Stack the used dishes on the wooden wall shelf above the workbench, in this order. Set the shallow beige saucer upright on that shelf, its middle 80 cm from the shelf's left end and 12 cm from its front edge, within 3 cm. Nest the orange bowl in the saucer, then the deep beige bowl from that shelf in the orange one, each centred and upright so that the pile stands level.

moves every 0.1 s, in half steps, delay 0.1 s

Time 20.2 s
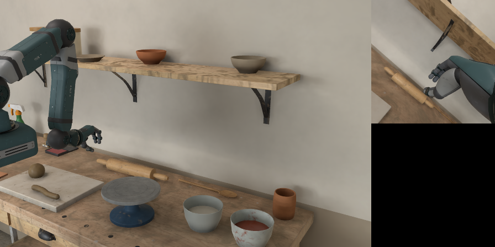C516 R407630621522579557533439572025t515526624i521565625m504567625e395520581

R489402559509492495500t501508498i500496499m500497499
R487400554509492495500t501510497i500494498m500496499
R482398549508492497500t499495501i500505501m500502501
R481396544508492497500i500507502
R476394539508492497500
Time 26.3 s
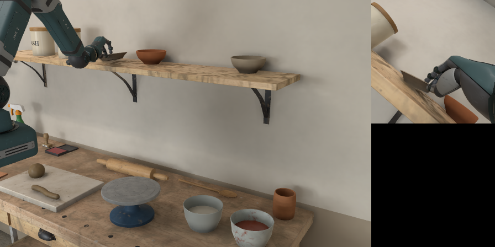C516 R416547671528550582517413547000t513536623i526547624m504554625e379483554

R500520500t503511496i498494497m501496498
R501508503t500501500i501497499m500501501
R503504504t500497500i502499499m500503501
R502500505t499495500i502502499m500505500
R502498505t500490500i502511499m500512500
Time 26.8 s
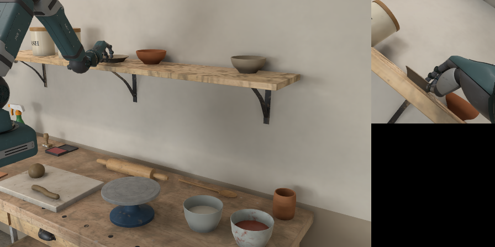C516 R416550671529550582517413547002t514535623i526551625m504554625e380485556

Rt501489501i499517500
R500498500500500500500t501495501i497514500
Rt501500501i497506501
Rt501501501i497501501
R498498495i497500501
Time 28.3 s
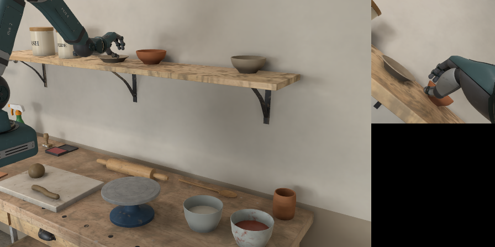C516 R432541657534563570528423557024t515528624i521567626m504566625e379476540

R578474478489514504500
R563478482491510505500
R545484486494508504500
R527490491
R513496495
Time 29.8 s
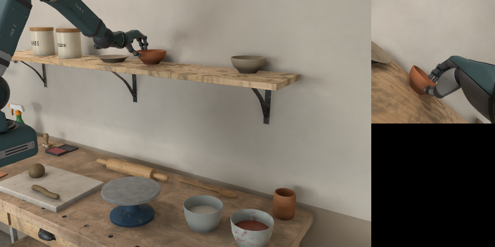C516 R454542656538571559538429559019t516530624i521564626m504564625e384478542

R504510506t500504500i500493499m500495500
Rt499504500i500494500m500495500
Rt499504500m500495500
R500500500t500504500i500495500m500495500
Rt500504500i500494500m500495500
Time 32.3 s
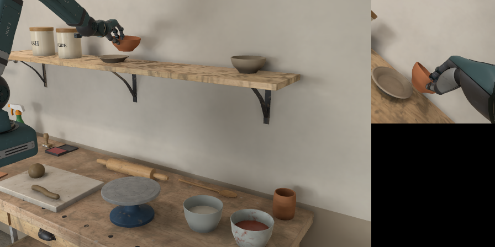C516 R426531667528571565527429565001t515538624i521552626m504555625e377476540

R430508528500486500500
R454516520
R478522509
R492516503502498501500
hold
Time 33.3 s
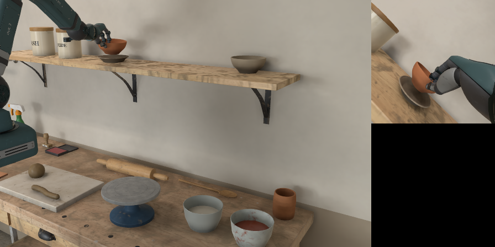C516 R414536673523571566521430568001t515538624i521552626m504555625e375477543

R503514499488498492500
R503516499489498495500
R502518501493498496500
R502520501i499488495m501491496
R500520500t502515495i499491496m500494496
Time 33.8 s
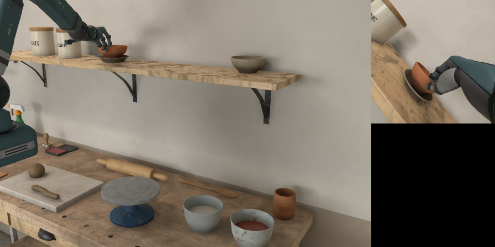C516 R414540673526576560517435574001t515538624i521552626m504555625e375477544

Rt501505499i499497499m500498499
R500502500t500499500i500501500m500501500
R500500500500500500500t500497500i500503500m500503500
Rt500495500i500505500m500505500
Rt500488499i500515500m500510499
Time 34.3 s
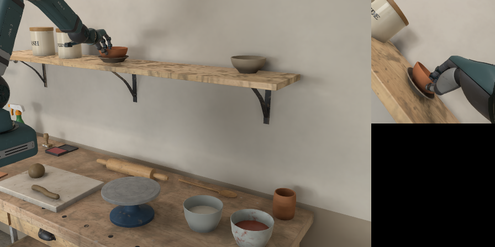C516 R414542673526576560517435574005t515536625i521555626m504557625e375478546

Rt500490500i500512500m500509500
Rt500495500i500507499
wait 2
Rt500501500
R500498500
hold
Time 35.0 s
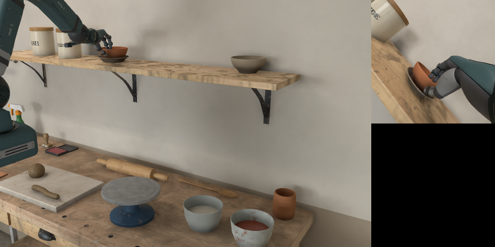C516 R414543673526576560517435574025t515527624i521566625m504566625e375478546

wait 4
R502500501
hold
hold
hold
R496488489503500504500
R494474477503502508500
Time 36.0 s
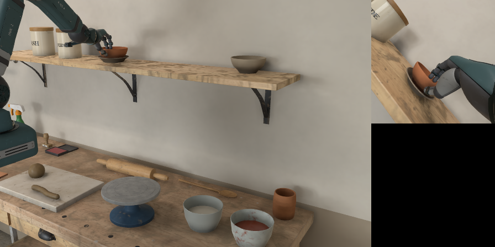C516 R415542673526576560517435574024t515527624i521566625m504566625e376478546

R501462462504506511500
R515460452505508513500
R548474448505514509500
R577490449501516503500
R595500451500518500500
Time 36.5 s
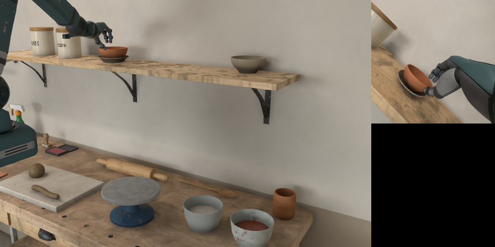C516 R418535664523575561527434571024t515527624i521566625m504566625e374474536

R601500449500520500500
R603500446501520498500
R601500445501520498500
R603500446501520498500
R604500447501520498500
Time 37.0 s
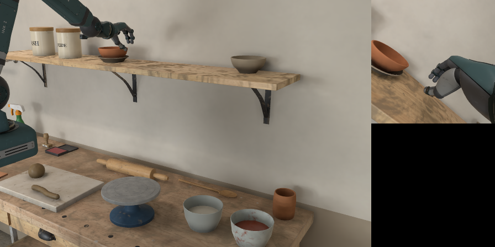C516 R442535651534575557538434565024t515527624i521566625m504566625e377474533

R603500446501520498500
R603500444501520498500
R603500444501520498500
R603502444500520500500
R603500446500520500500
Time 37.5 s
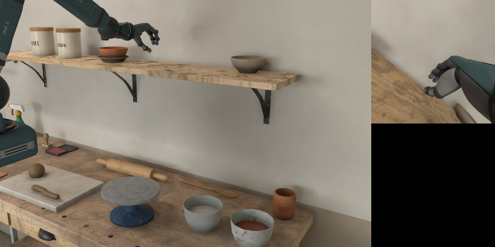C516 R468535637544574551548433556024t515527624i521566625m504566625e383475532

R601500445501520498500
R601500445501518498500
R603500444501518498500
R603500444501518498500
R601500445501518498500
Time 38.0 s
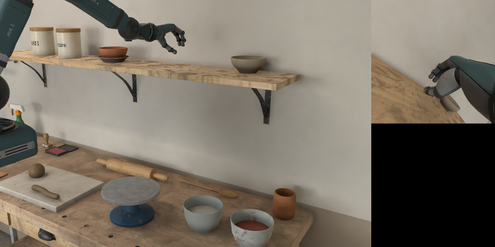C516 R494535624552574543557432547024t515527624i521566625m504566625e392478533

R601500445501516498500
R601500445501516498500
R601500445502516496500
R598500446501516498500
R589500450501514498500
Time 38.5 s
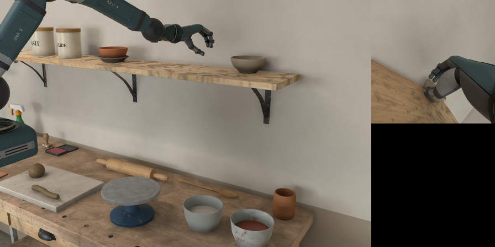C516 R520535611558573536562431538024t515527624i521566625m504567625e404483534

R577500458501510498500
R556500467499508497500
R538498477499506497500
R520498487
hold
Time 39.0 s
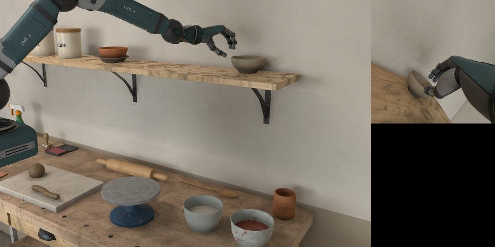C516 R538535601562572531564431533024t515527624i521566625m504567625e413490534

hold
hold
R505512503
R513524506
R518534509
R519534512t500505500i500497500m500495500
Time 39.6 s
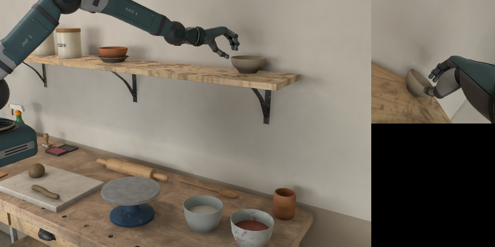C516 R540537601562572531564431532024t515527624i521566625m504567625e415492535

R515532510
R513522506t500505500i500497500m500495500
R507514504t500505500i500496500m500495500
Rt500504500m500495500
Rt500504500i500496500m500495500
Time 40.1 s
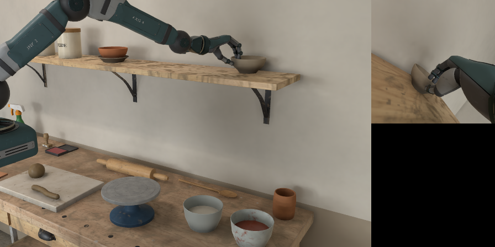C516 R544544603562572531564431532014t515533624i521563625m504561625e420496537

R500500500t500505500i500496500m500495500
Rt500505500i500496500m500497500
Rt500500499i500496501m500500499
Rt500499499m500500499
Rt501508497i499496498m500495498
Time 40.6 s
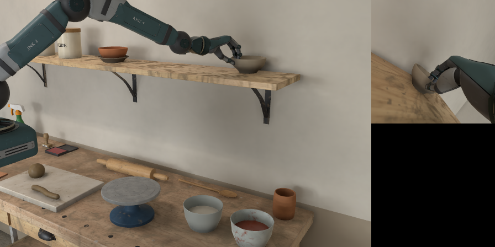C516 R544544603562572531564430532005t515537625i521558626m504557626e420497537

R500500500t501516495i499493496m500493498
Rt502519494i499492495m500492497
R500496500t502517494
R496482498t502515495i500491497
R493462496t501514495
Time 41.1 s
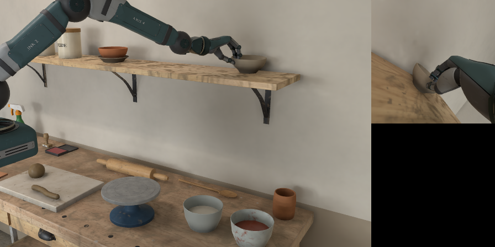C516 R544544603562572531564431532001t515540624i521557625m503556626e420497537

R487440496
R480424495t501515494i499489495
R469420500500498500500t501517493i499488495m501492496
R456426507500496500500
R434446525501492498500
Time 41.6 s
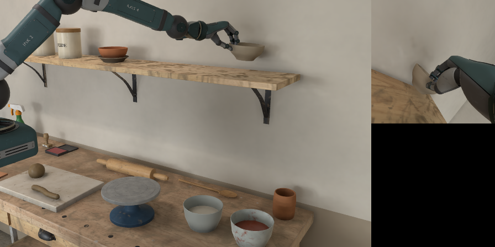C516 R540530603562572531564431533001t516540624i521557625m503556626e414490535

R415466541501488498500
R405486553500486500500
R400494558500484500500
R399500560502484501500
R400498558502484501500
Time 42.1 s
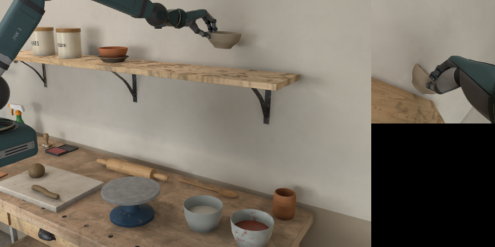C516 R519522613559572537561431539001t516540624i521557625m504556626e401481533

R397500559500482500500
R397498559500482500500
R397498559500482500500
R399498560500482500500
R399500560500480500500
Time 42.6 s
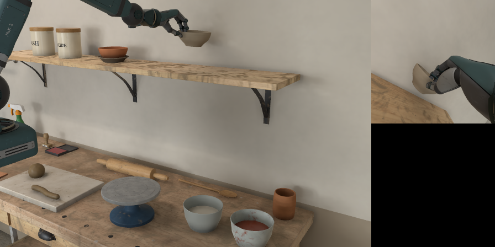C516 R493522627552572545554431547001t516540624i521557625m504556626e389476532

R397498561500480500500
R397500561500480500500
R397498559502480501500
R397500559502480501500
R397500559500480500500
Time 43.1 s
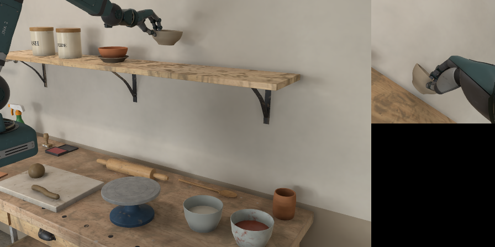C516 R467522642544572554545431556001t516540624i521557625m504556626e381474531

R397498559500480500500t500516494i499488495m501492496
R397498559502480501500
R397498559502480501500
R397500561500480500500
R397498559500480500500
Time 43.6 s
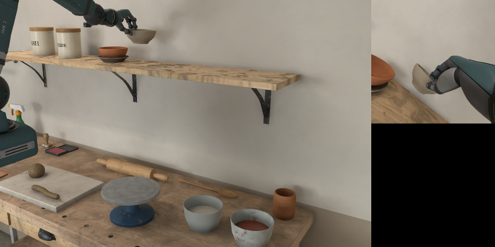C516 R441522657534572561535431563001t515540624i520557625m504556626e376473533

R400500558500480500500
R407500552502482501500
R421506543502484501500
R448514528
R473522514501494498500
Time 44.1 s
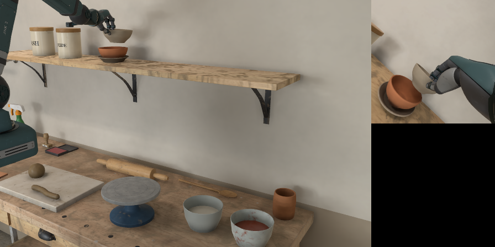C516 R418522671523572565525431568001t515540624i520557625m504556626e374474537

R489518504
hold
R500500500502500501500
hold
R500500500
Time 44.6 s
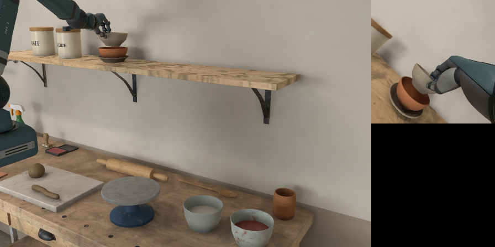C516 R414526672522572566523431568001t515540624i520557625m504556626e374475539

R499510497499500497500
R497522496497498496500
R496530498497498496500
R498530499
R500526500499500497500
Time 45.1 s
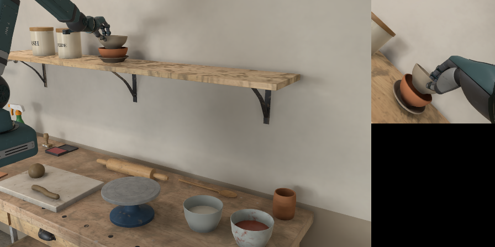C516 R414530672523573565521431570001t515540624i520557625m504556626e374476540

R501522498
R499520497
R498518499500500500500t500512495i500491496m500494497
Rt500504499i500497499m500498499
R500500500t500499500i500501500m500501500
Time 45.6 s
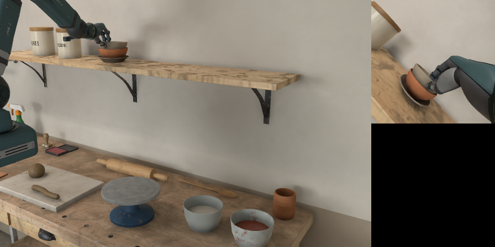C516 R414536672524573564520432570001t515540624i521557625m504556626e374477543

R502494501t500497500i500503500m500503500
R502492501t500495500i500505500m500505500
Rt500489500i500511500m500510499
Rt500489500i500507501m500508500
R500500500t500493500i500503500m500505500
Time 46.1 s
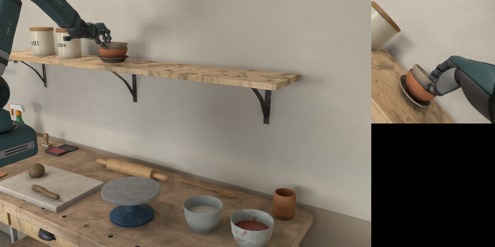C516 R414535672524573564520432570014t515534624i521563625m504562626e374477543

Rt500498500
R498498499
R495492491501500503500
R491486487502500505500
R475486497502498505500
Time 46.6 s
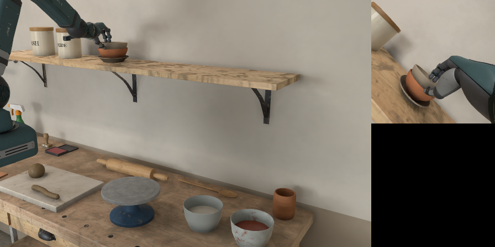C516 R413535672523573564521432570024t515527624i521566625m504566625e374476542

R460492514501494503500
R454498526499492502500
R457502528499492502500
R468504520500494500500
R479508512
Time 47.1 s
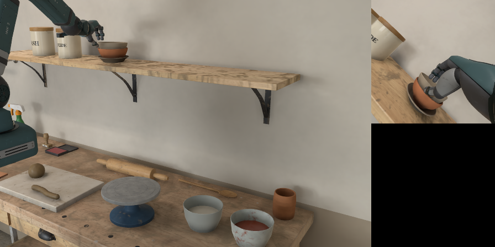C516 R404533675518573566519432571024t515527624i521566625m504566625e372476542

R488512505500498500500
R495514502
R498510499
hold
hold
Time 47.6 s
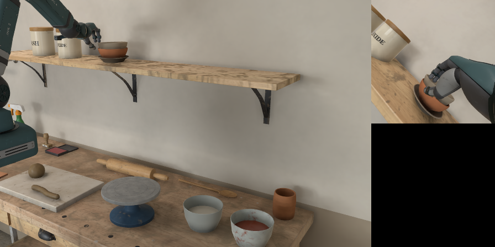C516 R401536677517573566518432571024t515527624i521566625m504567626e372477544

hold
R501488498
R499476493
R494466477
R491466460t500494500i500507500m500506499
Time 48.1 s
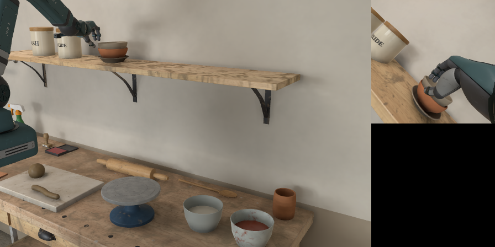C516 R401533676517573566518432571024t515527624i521566625m504567626e372476543

R486468446t500482500i500519500m500518499
R485472439t500471500i500529500m500527500
R482476429t501470500i500530500m500532500
R480480423500500500500t501479499
R481482426t500487498m500513500
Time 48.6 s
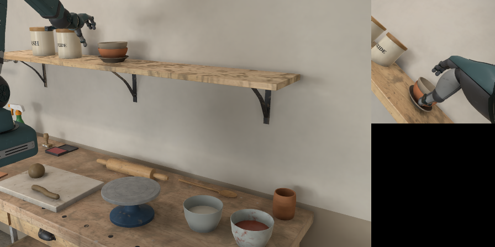C516 R397525660517573566518432571088t515496625i521599626m504598626e368471528

R484486438i500504499m500505500
R488490456
R494494472
R496496485
hold
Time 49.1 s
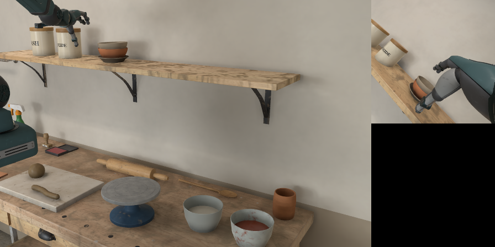C516 R394522648517573566518431571096t515488623i521605625m504606625e364469513

hold
hold
hold
hold
hold
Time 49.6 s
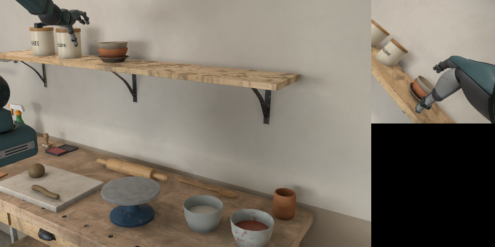C516 R394522647517573566518432571096t515488623i521605625m504606625e364469512

hold
hold
hold
hold
hold
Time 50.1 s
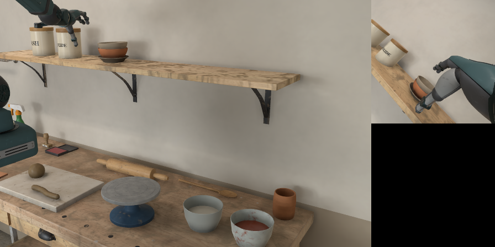C516 R394522647517573566518432571096t515488623i521605625m504606625e364469512

done
